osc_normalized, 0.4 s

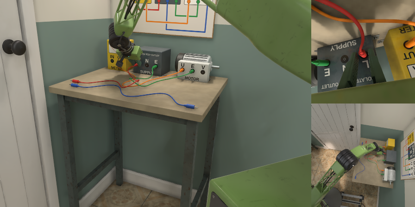R 1155 7 50, 52 -53 -67, 71 70 0, 24. Base. Camera -90 436 336, 86 -37 -35, -39 -92 3

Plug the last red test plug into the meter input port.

[-0.048, 0.099, 0.153, -0.019, -0.005, 0.083, 0.54, 0.000, 0.000, 0.000]
